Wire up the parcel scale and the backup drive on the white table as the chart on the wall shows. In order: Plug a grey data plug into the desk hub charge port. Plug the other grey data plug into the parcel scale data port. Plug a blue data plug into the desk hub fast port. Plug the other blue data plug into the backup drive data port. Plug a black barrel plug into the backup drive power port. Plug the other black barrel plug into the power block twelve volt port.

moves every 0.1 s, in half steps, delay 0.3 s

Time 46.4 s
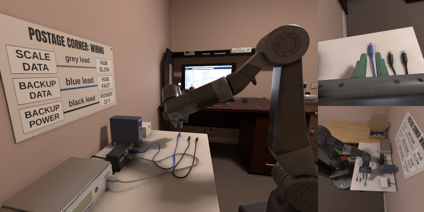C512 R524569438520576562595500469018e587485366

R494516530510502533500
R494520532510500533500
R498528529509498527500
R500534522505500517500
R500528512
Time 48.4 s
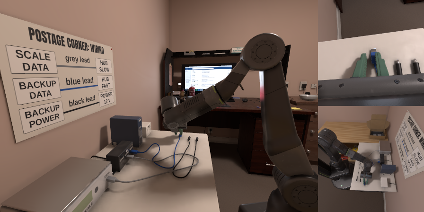C512 R526582447527576559595490469018e576489373

R513498495
R511500496
R507502496504500511500
R506506497509500525500
R506506497510500533500
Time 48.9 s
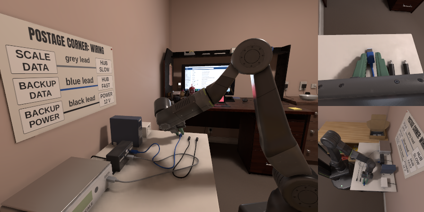C512 R529582446541573555591471470018e571491374

R504504497509500533500
R502500498506500521500
hold
R500500500500500502500
R500500500500500500482
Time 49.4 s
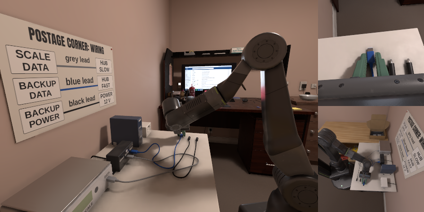C512 R530583445526576560595493469018e579488371

R502500500500500500500
hold
hold
hold
hold
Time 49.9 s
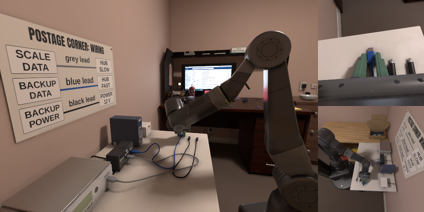C512 R530583445523576561595496469016e581487371

hold
hold
hold
R502500502
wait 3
R497476496500494500500
R493454493500488502500
R486450489501478504500
R481460485501468504500
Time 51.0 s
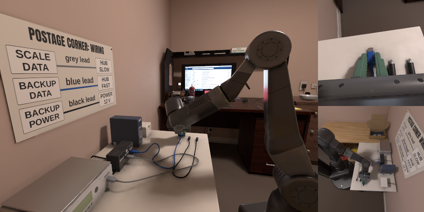C512 R530583446523576561595496469016e581487371

R476472482501464504500
R474480481501462506500
R471486479501462506500
R473488479499464504500
R471492479499464504500
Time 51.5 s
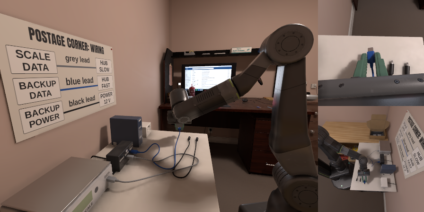C512 R526573443507576564600499491016e591484366

R471494477499464504500
R473494475499464504500
R473496475499464506500
R473498475497462507500
R473498475497462505500
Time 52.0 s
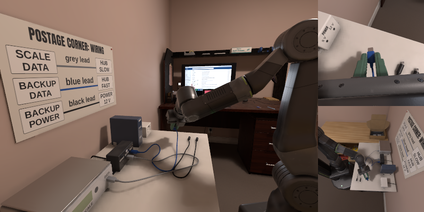C512 R518570437481576562597503525016e599483363

R473500475496464503500
R472502473496464503500
R474502472496464503500
R474502472497464505500
R474502472496464503500
